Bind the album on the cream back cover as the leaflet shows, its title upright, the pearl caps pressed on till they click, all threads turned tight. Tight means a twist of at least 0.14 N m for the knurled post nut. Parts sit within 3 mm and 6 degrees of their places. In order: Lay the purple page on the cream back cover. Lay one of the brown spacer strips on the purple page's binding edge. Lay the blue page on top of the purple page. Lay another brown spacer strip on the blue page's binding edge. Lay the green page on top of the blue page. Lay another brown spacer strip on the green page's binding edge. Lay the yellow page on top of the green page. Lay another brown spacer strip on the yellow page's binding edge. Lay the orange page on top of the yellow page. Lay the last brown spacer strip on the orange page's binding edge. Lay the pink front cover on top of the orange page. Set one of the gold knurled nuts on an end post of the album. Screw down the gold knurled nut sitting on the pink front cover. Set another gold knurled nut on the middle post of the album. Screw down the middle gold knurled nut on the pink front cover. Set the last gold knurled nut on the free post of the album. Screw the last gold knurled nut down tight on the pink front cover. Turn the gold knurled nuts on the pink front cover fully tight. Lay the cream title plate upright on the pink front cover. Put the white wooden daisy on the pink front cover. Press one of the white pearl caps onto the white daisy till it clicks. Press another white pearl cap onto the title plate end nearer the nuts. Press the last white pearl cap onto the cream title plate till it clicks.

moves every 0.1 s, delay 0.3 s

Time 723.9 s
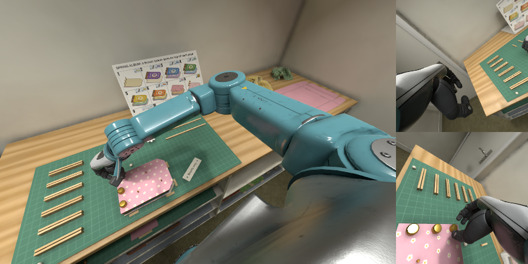C547 R436612302500600500401500516026t515526625i524567625m507567625e524553332 L378543223500600500560500420013t517473607i517433608m506456574e407521137 E463547

R500501500500472500500
R500501500500467500500
R500500501500464500500
R499499502500463500500
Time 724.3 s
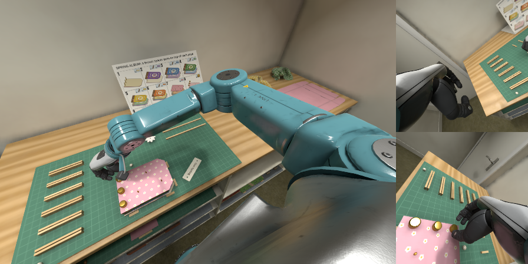C547 R436612302500600500400500502024t516527625i524566625m507566625e525552333 L378543223500600500560500420013t517473607i517433608m506456574e407521137 E463547

R499500501500463500500
R500501499500463500500
R500502499500463500500
R500503499500464500500
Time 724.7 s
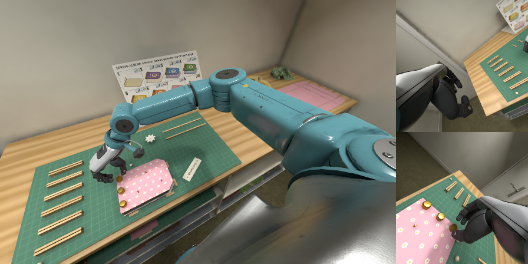C547 R436612302500600501415501447024t516527625i524566625m507566625e524551333 L378543223500600500560500420013t517473607i517433608m506456574e407521137 E463547

R500508499500470500500
R500513500500478500500
R500511500500488500500
hold
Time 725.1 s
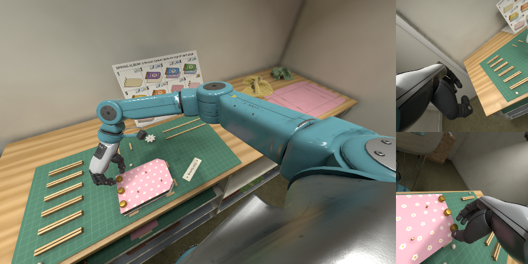C547 R436613302500600500453500412024t516527625i524566625m507566625e516557327 L378543223500600500560500420013t517473607i517433608m506456574e407521137 E463547

hold
hold
hold
hold
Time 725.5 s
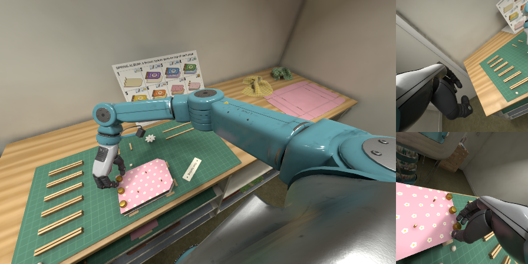C547 R436617302500600499467499406024t516527625i524566625m507566625e510560323 L378543223500600500560500420013t517473607i517433608m506456574e407521137 E463547

R500501501t500502500i500498500m500498500
Rt500506500i500495500m500495500
R501502501i500495500m500495500
Rt499505500i500495500m500495500
R500502500t500501500i500499500m500495500
R500503500500502500500t501509497i499496498m499496498
